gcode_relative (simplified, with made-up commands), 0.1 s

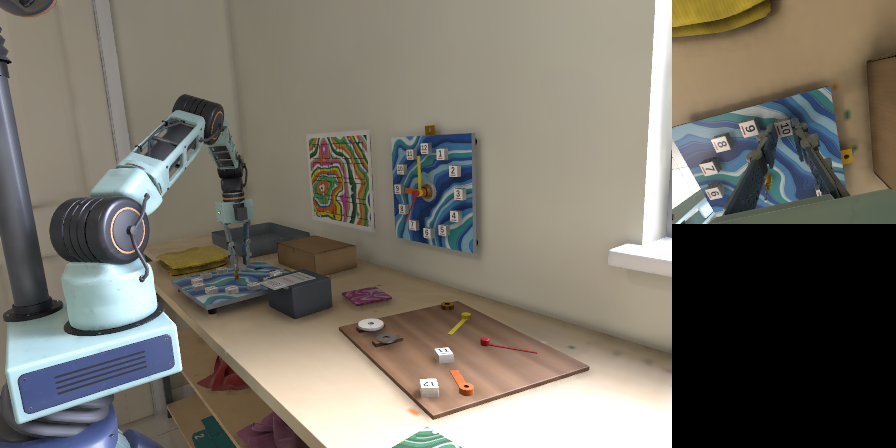R 442 484 57, 0 0 -100, 100 3 0, 24. Base. Camera -68 -820 404, 54 82 -18, 83 -56 -7

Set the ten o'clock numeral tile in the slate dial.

G91 G1 X0.0 Y0.0 Z7.5 A0.0 B0.0 C0.0 S0.0
